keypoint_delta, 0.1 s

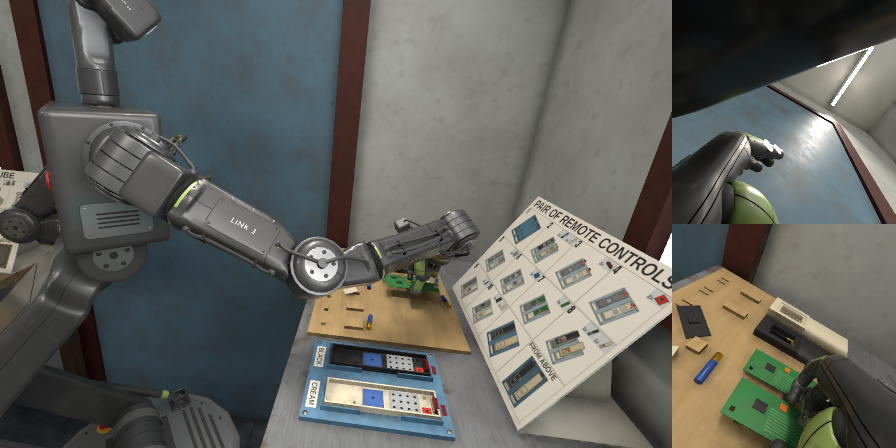R 211 403 730, -18 98 2, 9 0 100, 22, tips 17 21 107, 17 72 108, 6 43 69, -10 41 61, -21 40 55. L -366 172 928, 82 -49 29, 50 86 6, 96, tips 15 12 123, 21 -106 124, 4 -106 125, -13 -107 122, -28 -104 102. Base. Camera 435, 3 33 94, 100 -8 0

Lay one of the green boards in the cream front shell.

R495486484501499515498500485t500502499i500497499m500500500r500500500l500500500 L500500501t500500500i500500500m500500500 B500500500
